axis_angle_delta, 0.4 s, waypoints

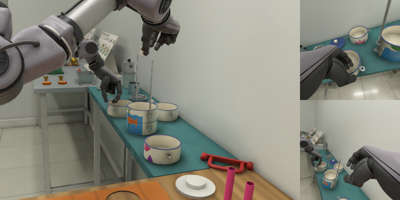R 400 -162 326, 3 53 -85, 74 56 37, 25, tips 15 27 124, 22 67 125, 5 67 125, -11 40 66, -27 37 59. L 393 223 70, -10 -32 -94, -96 -21 18, 25, tips 15 -27 124, 22 -67 125, 5 -67 125, -11 -40 66, -27 -38 59. Base. Camera 99 -908 414, 37 89 -28, 93 -37 5

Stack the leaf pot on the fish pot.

right position: 0.0 0.1 0.0; gripper: 2.5; thumb: 0.0 0.0 0.0; index: 0.0 0.0 0.0; middle: 0.0 0.0 0.0; ring: 0.0 0.0 0.0; little: -0.1 0.0 0.0
left position: 0.4 0.9 2.0; rotation: -0.28 -0.34 -0.90 17.5; gripper: 2.5; thumb: 0.0 0.0 0.0; index: 0.0 0.0 0.0; middle: 0.0 0.0 0.0; ring: 0.0 0.0 -0.1; little: 0.0 0.0 0.0
base: 0.0 0.0 0.0
